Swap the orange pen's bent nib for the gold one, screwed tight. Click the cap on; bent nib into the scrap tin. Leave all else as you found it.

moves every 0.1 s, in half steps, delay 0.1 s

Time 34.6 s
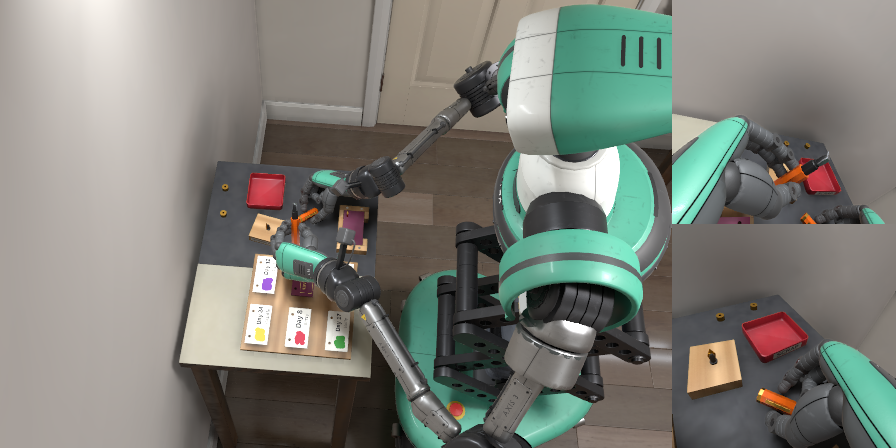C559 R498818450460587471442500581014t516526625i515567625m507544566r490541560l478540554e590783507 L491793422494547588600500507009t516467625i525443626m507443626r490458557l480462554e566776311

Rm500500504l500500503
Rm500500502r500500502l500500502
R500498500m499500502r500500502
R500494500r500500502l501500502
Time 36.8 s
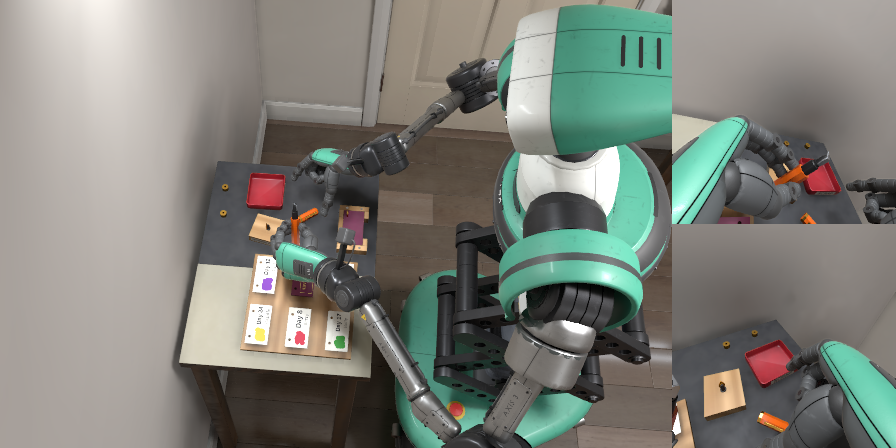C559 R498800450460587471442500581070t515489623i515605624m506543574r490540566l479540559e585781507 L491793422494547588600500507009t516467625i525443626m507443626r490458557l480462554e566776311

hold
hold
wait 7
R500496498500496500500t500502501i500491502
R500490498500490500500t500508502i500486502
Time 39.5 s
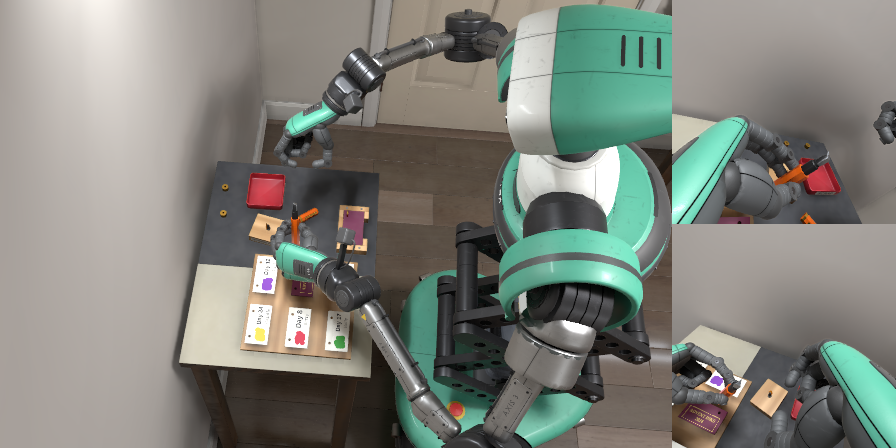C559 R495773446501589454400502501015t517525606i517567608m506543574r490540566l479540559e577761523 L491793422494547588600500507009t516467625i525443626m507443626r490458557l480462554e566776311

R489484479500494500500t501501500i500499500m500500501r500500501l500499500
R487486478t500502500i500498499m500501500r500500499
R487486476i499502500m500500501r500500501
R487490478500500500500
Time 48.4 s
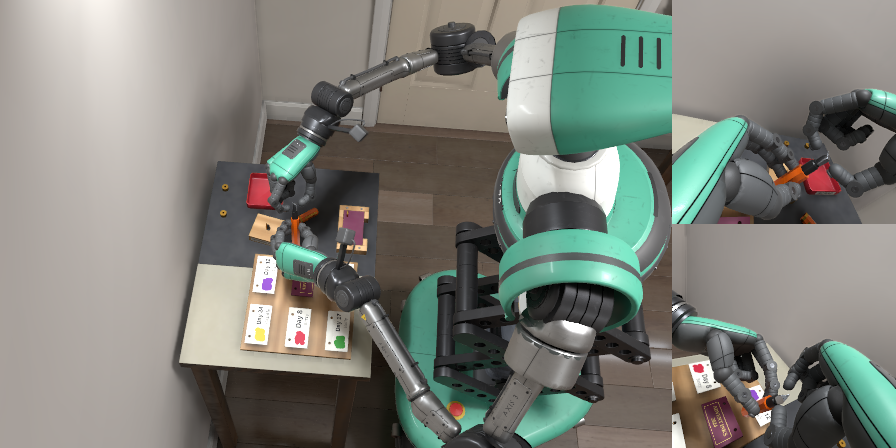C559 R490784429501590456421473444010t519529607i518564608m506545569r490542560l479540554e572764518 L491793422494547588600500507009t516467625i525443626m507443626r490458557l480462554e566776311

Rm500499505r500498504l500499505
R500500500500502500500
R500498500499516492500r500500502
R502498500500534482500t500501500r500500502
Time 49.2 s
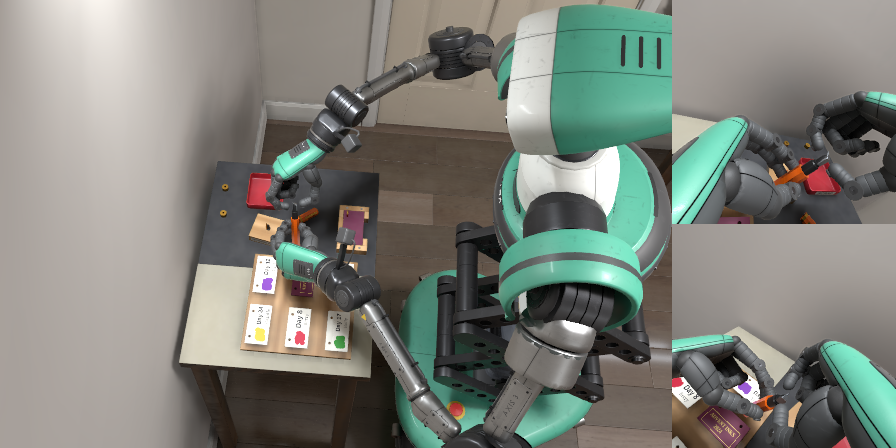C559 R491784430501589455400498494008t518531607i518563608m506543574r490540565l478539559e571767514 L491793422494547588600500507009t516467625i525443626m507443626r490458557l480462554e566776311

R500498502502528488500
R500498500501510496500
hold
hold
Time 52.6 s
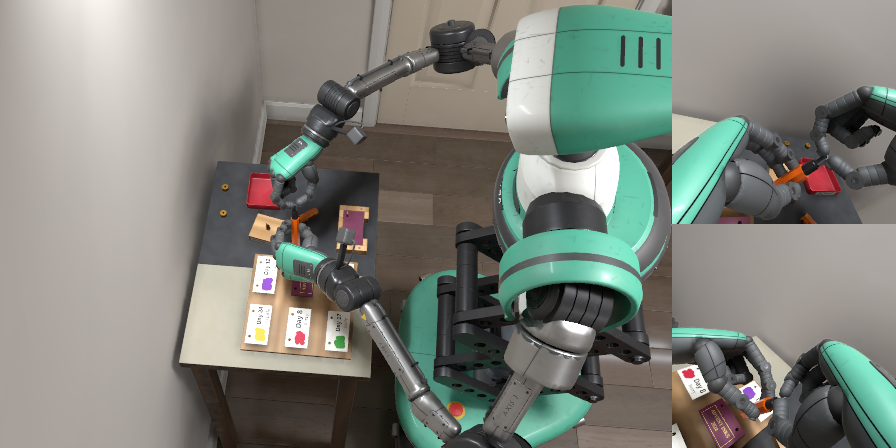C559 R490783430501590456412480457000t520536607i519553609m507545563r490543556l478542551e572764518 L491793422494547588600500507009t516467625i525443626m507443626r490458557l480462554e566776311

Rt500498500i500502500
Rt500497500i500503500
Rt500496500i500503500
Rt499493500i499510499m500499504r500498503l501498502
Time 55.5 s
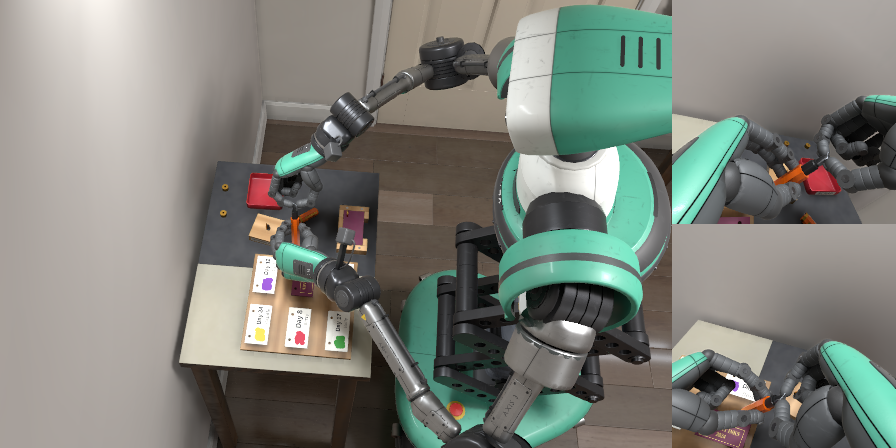C559 R491784431501590456401508515000t518536607i519554609m507543574r490541566l479539560e567768511 L491793422494547588600500507009t516467625i525443626m507443626r490458557l480462554e566776311

R500500500501482508500t502516489i503485488m500500497r500500497l501500497
R500498500500476512500t503518489i504483487m500500497l501500497
R500498500498474514500t502520488i504481486m500500497r500500497l501501497
R498498500498472514500t503521487i505480485m500500497r500500497l501501498
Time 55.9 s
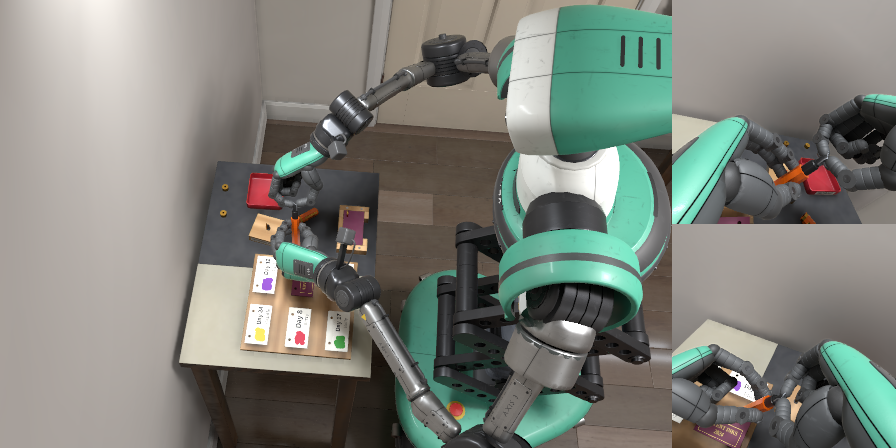C559 R491784431501590456400501499000t518537606i519553608m507543571r490540563l479539556e569767513 L491793422494547588600500507009t516468625i525444626m507443626r490458557l480462554e566776311

R498498500500474514500m500500497l500500498
R500498500500476512500i505479483m500500497r500500497l500500498
R500500500499478510500t502521485m500500497l500500498
R500500500499480510500
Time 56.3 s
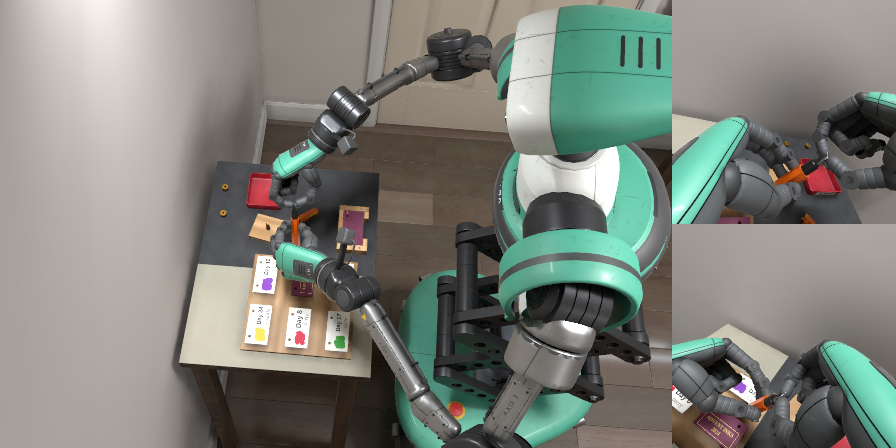C559 R490784431501590456402493483000t519537606i519554609m507543567r490540560l479540554e571766516 L491793422494547588600500507009t516468625i525444626m507444626r490458557l480462554e566776311

R500498500499482508500m500500497r500501497l500501498
R500498500499482508500
R498498500499482508500
R500500498499482508500m500501499r499501499l500501499
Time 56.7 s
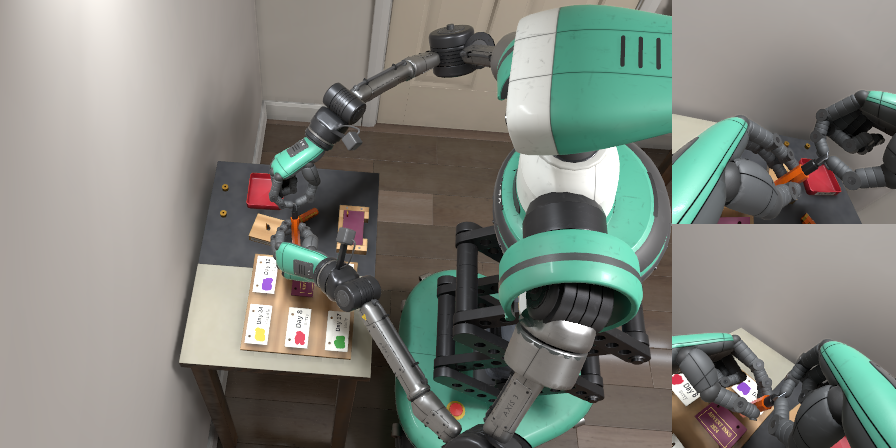C559 R490784431501590456405487470000t520537606i519554609m507543564r490541557l478541552e572765517 L491793422494547588600500507009t516468625i525444626m507444626r490458557l480462554e566776311

R500500498499482510500
R500498500499484508500
R500498500499488506500
R500498500499492504500
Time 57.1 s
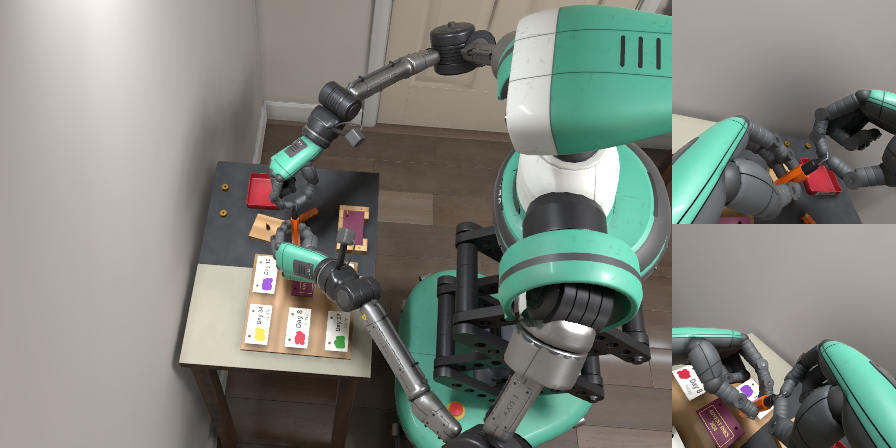C559 R490784430501590456411481459000t520537606i519554609m507544563r490542556l478542551e572764518 L491793422494547588600500507009t516468625i525444626m507444625r490458557l480462554e566776311

hold
hold
R498498500501482510500t502519487i505480484m500501499r500501499 Lt502476492i498503500m499504499r500501508l499499505
R498498500501460520500t501517489i504482486 Lt500483496i498507498m499507497r500501507l499499504
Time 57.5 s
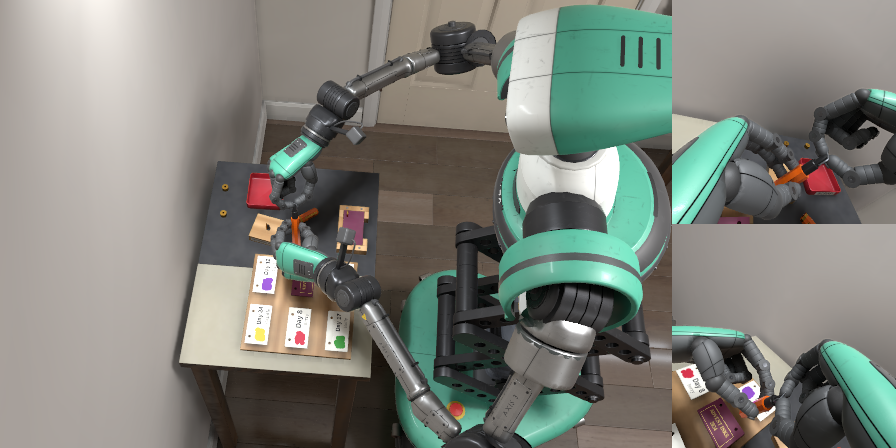C559 R490784430501590455412479456000t518537606i519553609m507544563r490542556l478542551e572764518 L491793422494547588600500507009t516468625i525443626m507444626r490458558l480461554e566776311

R498498498500440530500t501515490i504483487 Lt501475492i497512496m499511495r499500502l499499501
R497498496499428536500t501514492i504485489 Lt502474490i497516493m499516491l501500497
R497496496499418540500t501513492 Lt503472489i497515494m499515492l501499497
R497496496500412542500i503486490 Li496514494r500500497l501499498
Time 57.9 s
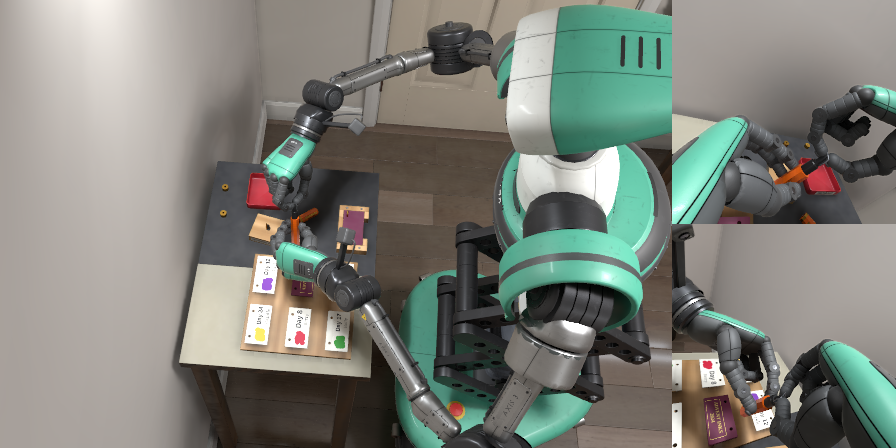C559 R490784430501590456447463424000t518537606i519553609m507545562r490543556l478542551e568765514 L491793422494547588600500507010t516467625i525443626m508442626r490459561l479461556e566776311

R499496496497420539500t500512493 Ll500500498
R499498496498436531500i503487490
R502498498501460520500 Lm497513493r500499497l500500498
hold
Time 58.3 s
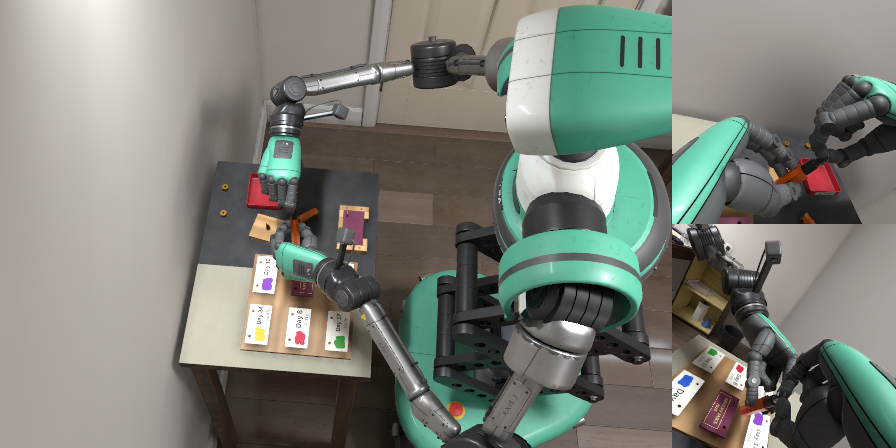C559 R489783429501589455501455411000t517537606i519553609m507545562r490543556l478542551e559765506 L491793422494547588600500507010t516467625i524442626m508443626r490459559l479460553e566776311

Rt501511494
R500498502 Lr500499499l500499499
Lr500499499l501501502
Lt502477492i498511496l501501502
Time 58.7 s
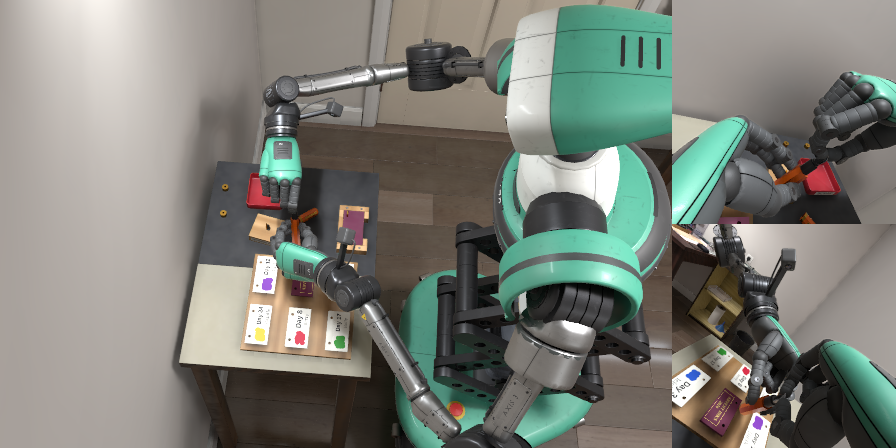C559 R490783429501590456505456410000t517537606i519553609m507545562r490543556l478542551e559765505 L491793422494547588600500507010t515467625i523442626m505443626r490458557l478460552e566776311

hold
Ll501501501
Lm500513494
Li499511496
hold
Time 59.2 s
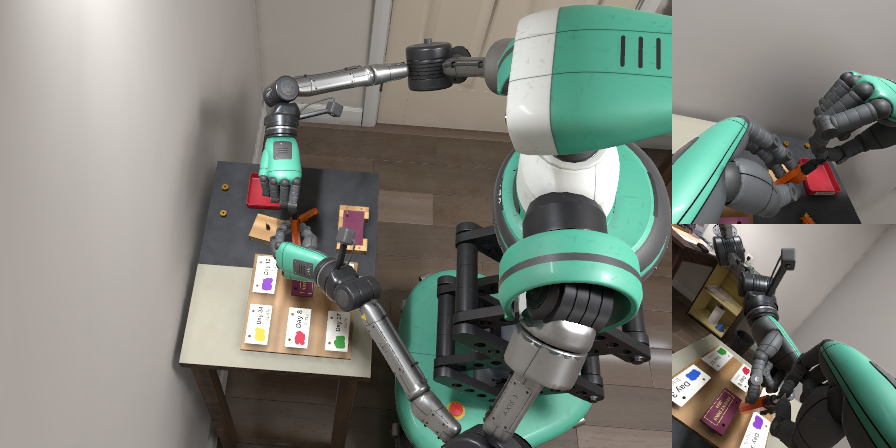C559 R490783429501590456505456410000t517537606i519553609m507545562r490543556l478542551e559765505 L491793422494547588600500507010t515468625i523442626m505443626r490457557l479461554e566776311

hold
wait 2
Rt501507496i502491494
Rt500502499i500498499
Rt500499500i500501500
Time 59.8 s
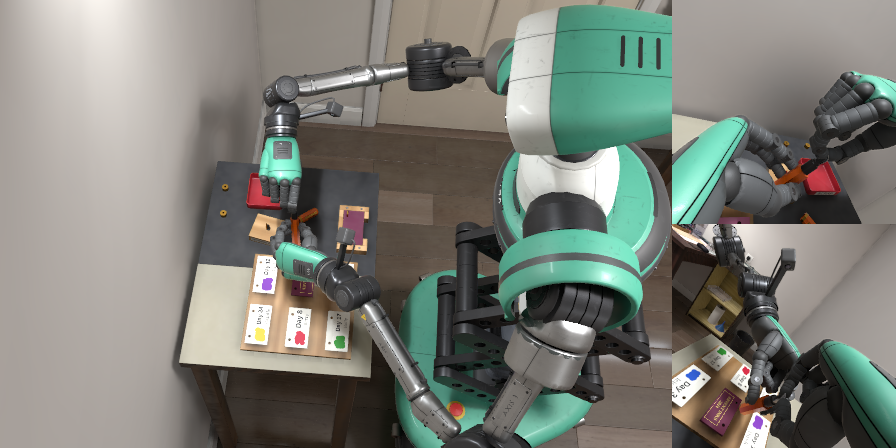C559 R490783429501590456505456410000t517536606i519553609m507545562r490543556l478542551e559765506 L491793422494547588600500507010t515468626i524442626m506443626r490457557l479461554e566776311

Rt500498500i500502500
Rt500498500i500502500
Rt500497500i500502500
Rt500494500i499508499m500499503r500499502l500499501
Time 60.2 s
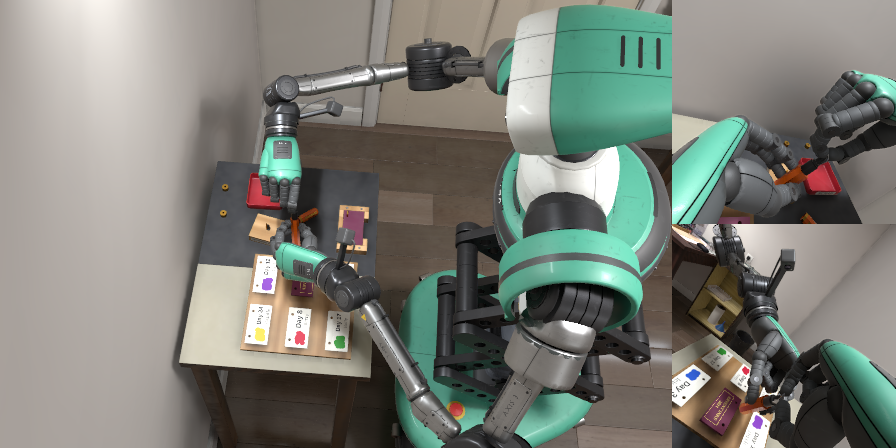C559 R490783429501590456505456410002t517534606i519556609m507545562r490543556l478542551e559765506 L491793422494547588600500507010t515468626i524442626m506443626r490457557l479461554e566776311

Rt500493500i499510499m500499506r500498506l501497503
Rt500496500r500498506l500499504
Rm499500506r500498504l500499503
Rm499500506r500500504l500501504
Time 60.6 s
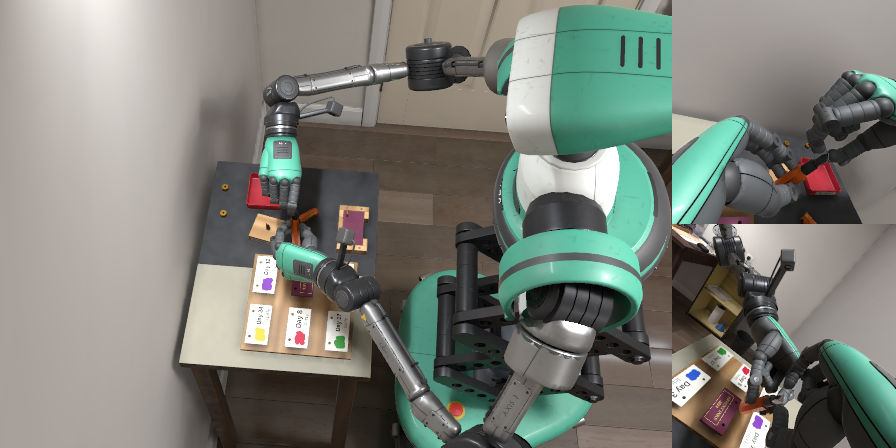C559 R490783429501590456505456410011t517529606i518566608m506544570r490540562l478540555e559765506 L491793422494547588600500507010t515468626i524442626m506443626r490457557l479461554e566776311

Rr500500504l501499504
R500500500499506496500l501499504
R500500500500524488500m500500502r500500502
R500500502501546478500
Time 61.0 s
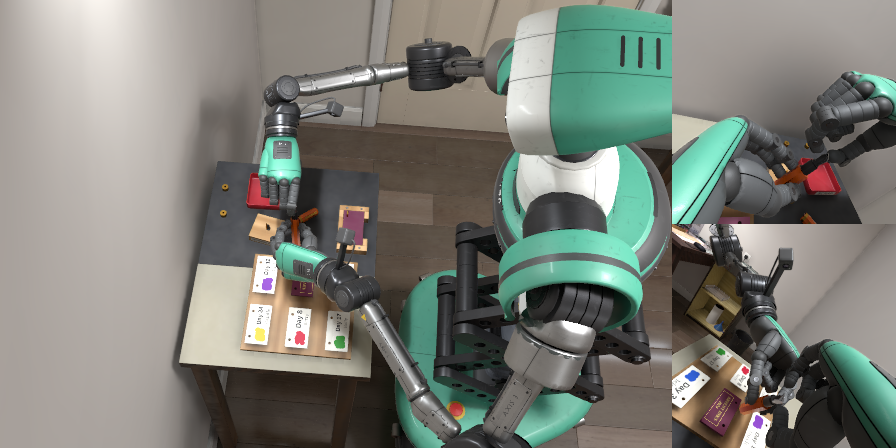C559 R489783429502590456497456410011t517529606i518566608m506544573r490540566l479539559e560766507 L491793422494547588600500507010t515468626i524442626m506443626r490457557l479461554e566776311

R503502504501570466500e549494550
R503500504501584460500
R505500503500586458500
R504500501499582460500e532490530
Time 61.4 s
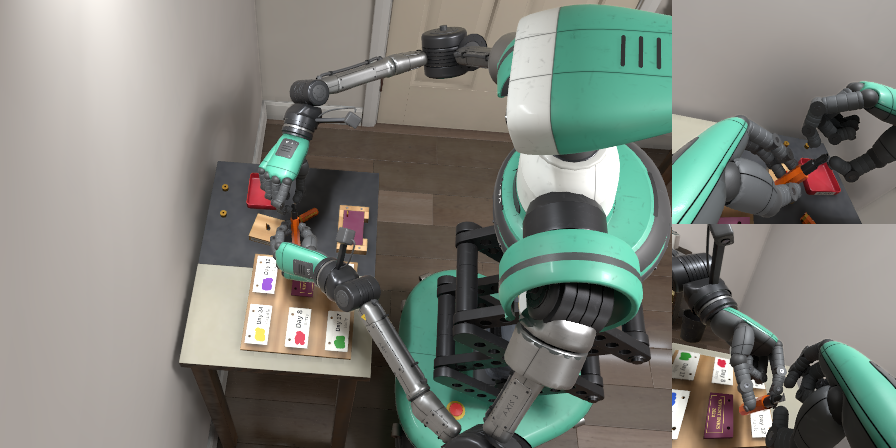C559 R490784430502590457434469432011t517529606i518566608m506544574r490540566l479539559e569763517 L491793422494547588600500507010t515468626i524442626m506443626r490457557l479461554e566776311

R504500499501580460500
R504500499501580460500
R502500500503584459500
R502502500502592455500
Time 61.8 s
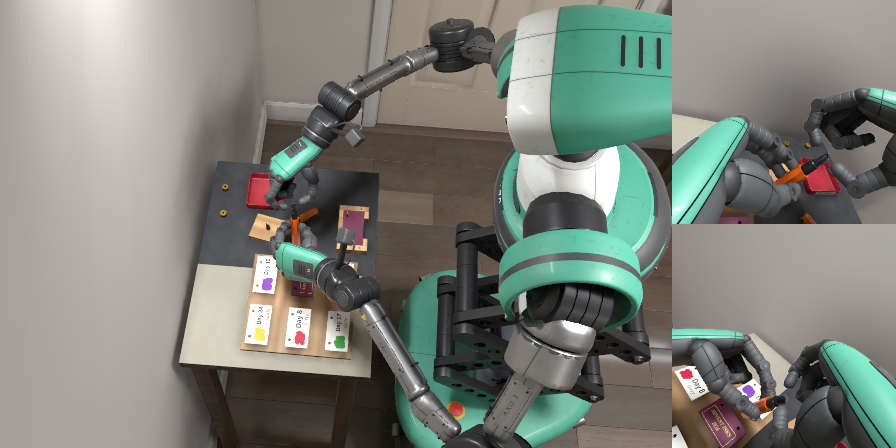C559 R490784430502590456404490475011t517529606i518566608m506544574r490540566l479539559e571764517 L491793422494547588600500507010t515468626i524442626m506443626r490457557l479461554e566776311

R502500502501598451500
R502500502503602451500
R502500500505602451500
R502500498505600449500
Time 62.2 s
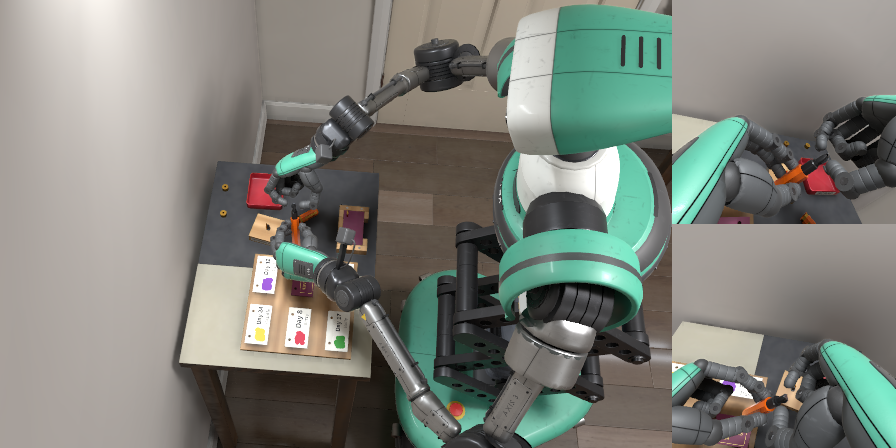C559 R491784430500589455413523545011t517529606i518566608m506544574r490540566l479539559e561769504 L491793422494547588600500507010t515468626i524442626m506443626r490457557l479461554e566776311

R504500497503598447500e430486417
R505500495503596449500e420428460
R506498499503592451500e419384495
R503498506505578459500e439392500
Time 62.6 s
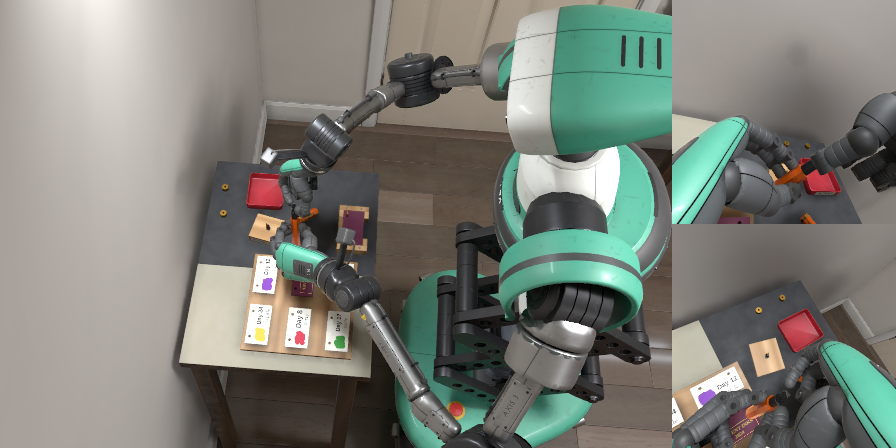C559 R492784429501590455472543586011t517529606i518566608m506544574r490540566l479539559e545757494 L491793422494547588600500507010t515468626i524442626m506443626r490457557l479461554e566776311

R501496506502558469500e463428493
R500496502502530484500
hold
R502500500500500498500
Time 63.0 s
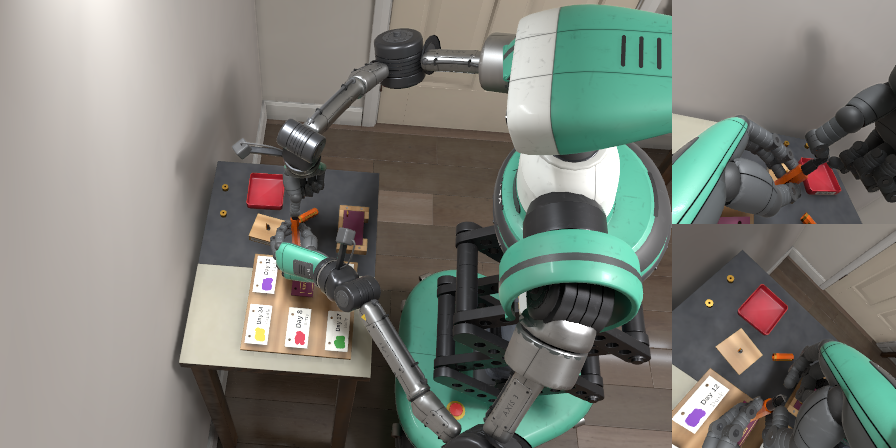C559 R492784430501590457502543590011t517529606i518566608m506544574r490540566l479539559e541748493 L491793422494547588600500507010t515468626i524442626m506443626r490457557l479461554e566776311

hold
Rt500503500i500496500
R498500498495494497500t500505500i500495500e499490504
R495500497493492495500i500495500
